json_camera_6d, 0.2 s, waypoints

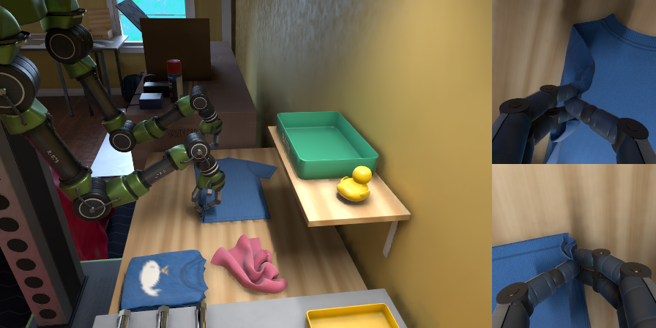R -146 149 1154, -28 84 46, -96 -19 -22, 0, tips 0 -3 140, 12 8 145, -12 7 144. L -172 -55 1393, -28 84 47, 91 7 42, 0, tips 0 0 139, 12 -6 145, -12 -3 144. Base. Camera 776, 2 -86 -51
{"right": {"position": [-0.146, 0.149, 1.154], "rotation": [0.095, 0.504, -0.858, -0.956, -0.195, -0.221], "gripper": 0.000, "thumb": [0.000, -0.003, 0.140], "index": [0.012, 0.008, 0.145], "middle": [-0.012, 0.007, 0.144]}, "left": {"position": [-0.172, -0.055, 1.393], "rotation": [-0.316, -0.546, 0.776, 0.906, 0.069, 0.417], "gripper": 0.000, "thumb": [0.000, 0.000, 0.139], "index": [0.012, -0.006, 0.145], "middle": [-0.012, -0.003, 0.144]}, "base": [0.000, 0.000, 0.000]}

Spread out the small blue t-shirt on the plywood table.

{"right": {"position": [-0.137, 0.151, 1.157], "rotation": [0.096, 0.503, -0.859, -0.945, -0.225, -0.238], "gripper": 0.000, "thumb": [0.000, 0.016, 0.129], "index": [0.012, -0.011, 0.135], "middle": [-0.012, -0.012, 0.135]}, "left": {"position": [-0.146, -0.048, 1.400], "rotation": [-0.346, -0.553, 0.758, 0.884, 0.080, 0.461], "gripper": 0.000, "thumb": [0.000, -0.017, 0.129], "index": [0.012, 0.013, 0.135], "middle": [-0.012, 0.013, 0.135]}, "base": [0.000, 0.000, 0.000]}
